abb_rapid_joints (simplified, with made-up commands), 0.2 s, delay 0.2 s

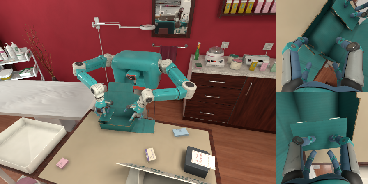R joints 94 39 -86 86 -82 77 -74, 502 -106 104, 1 3 -100, 75 -67 -1, 50, tips 0 -31 123, 32 0 123, 0 32 123, -32 0 123. L joints 69 53 -57 100 -82 69 -31, 482 119 128, 2 -52 -86, 5 -85 52, 94, tips 0 54 123, 54 0 123, 0 -53 123, -54 0 123. Torso joints 396. Base. Camera 1163 422 817, -78 -29 -56, -32 95 -4
T_ROB_R: MoveAbsJ [93.5,39.3,-85.7,86.2,-81.7,77.3,-73.8], v10, fine, tool0;
T_ROB_R: g_MoveTo 49.7;
T_ROB_R: Set_thumb [0.0,-31.4,122.8];
T_ROB_R: Set_index [31.7,0.0,123.3];
T_ROB_R: Set_middle [0.0,31.7,123.2];
T_ROB_R: Set_ring [-31.7,0.0,123.3];
T_ROB_L: MoveAbsJ [68.7,53.1,-57.1,99.9,-81.5,68.9,-30.6], v10, fine, tool0;
T_ROB_L: g_MoveTo 93.8;
T_ROB_L: Set_thumb [0.0,53.9,123.1];
T_ROB_L: Set_index [53.5,0.0,123.0];
T_ROB_L: Set_middle [0.0,-53.3,123.0];
T_ROB_L: Set_ring [-54.3,0.0,122.9];
Set_torso [396.3];
Set_base [0.0,0.0,0.0];

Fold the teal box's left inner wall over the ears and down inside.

T_ROB_R: MoveAbsJ [93.4,39.1,-85.8,86.0,-81.6,77.4,-73.8], v10, fine, tool0;
T_ROB_R: g_MoveTo 49.6;
T_ROB_R: Set_thumb [0.0,-32.2,123.5];
T_ROB_R: Set_index [31.9,0.0,123.5];
T_ROB_R: Set_middle [0.0,31.5,123.0];
T_ROB_R: Set_ring [-31.0,0.0,122.9];
T_ROB_L: MoveAbsJ [55.0,55.3,-48.1,99.6,-71.9,57.8,-45.7], v300, fine, tool0;
T_ROB_L: g_MoveTo 94.2;
T_ROB_L: Set_thumb [0.0,54.1,123.1];
T_ROB_L: Set_index [53.4,0.0,122.8];
T_ROB_L: Set_middle [0.0,-53.6,123.0];
T_ROB_L: Set_ring [-54.5,0.0,123.0];
